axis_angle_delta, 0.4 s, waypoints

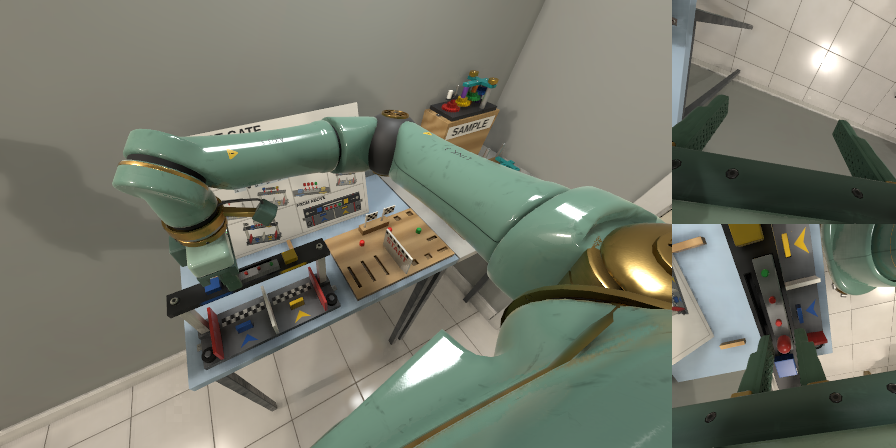R 428 -28 168, 0 0 -100, -98 17 0, 23. L 475 338 248, 0 0 -100, 0 100 0, 110. Base. Camera 155 -46 532, 54 -39 -74, -58 -81 0

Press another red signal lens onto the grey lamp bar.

right position: 0.0 0.0 0.6; rotation: -0.31 0.27 0.91 0.1; gripper: 2.8
left position: 0.0 0.0 0.1; rotation: 0.06 -1.00 -0.03 0.1
base: 0.0 0.0 0.0
